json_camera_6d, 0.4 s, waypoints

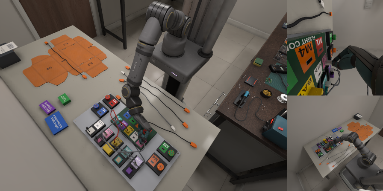R -15 194 654, -29 94 19, 83 34 -43, 0, tips 9 44 102, 13 51 107, 6 37 56. Base. Camera 696, 5 -57 -82
{"arm": {"position": [-0.015, 0.194, 0.654], "rotation": [0.471, -0.036, 0.882, 0.834, 0.343, -0.432], "gripper": 0.000, "thumb": [0.009, 0.044, 0.102], "index": [0.013, 0.051, 0.107], "middle": [0.006, 0.037, 0.056]}, "base": [0.000, 0.000, 0.000]}

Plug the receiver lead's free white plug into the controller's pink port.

{"arm": {"position": [-0.020, 0.200, 0.667], "rotation": [0.471, -0.053, 0.880, 0.830, 0.364, -0.422], "gripper": 0.000, "thumb": [0.014, 0.056, 0.096], "index": [0.018, 0.022, 0.095], "middle": [0.006, 0.037, 0.054]}, "base": [0.000, 0.000, 0.000]}
